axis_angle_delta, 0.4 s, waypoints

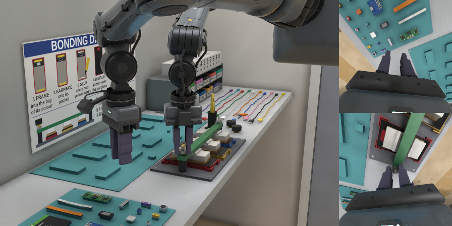R 304 157 66, 0 0 -100, -85 -52 1, 21. L 360 380 113, 0 0 -100, 82 -57 0, 30. Base. Camera -133 1186 476, 40 -87 -27, -91 -42 0

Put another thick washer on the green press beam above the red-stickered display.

right position: 0.0 0.0 -0.5; rotation: -0.03 0.42 -0.91 0.5; gripper: 3.6
left position: 0.0 0.0 0.0
base: 0.0 0.0 0.0
